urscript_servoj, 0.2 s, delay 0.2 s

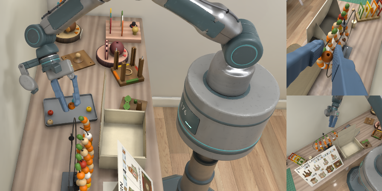R joints 20 55 80 37 79 62, 599 -56 344, -18 70 -69, 95 -6 -30, 23. Torso joints 426. Base. Camera 734 757 1218, -32 -64 -70, -93 35 10
servoj([0.3575, 0.9575, 1.3892, 0.6490, 1.3723, 1.0739])
rq_move(190)
set_torso([0.426])
set_base([0.000, 0.000, 0.0000])

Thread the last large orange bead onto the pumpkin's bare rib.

servoj([0.2360, 1.0446, 1.2836, 0.6143, 1.4807, 1.1759])
rq_move(255)
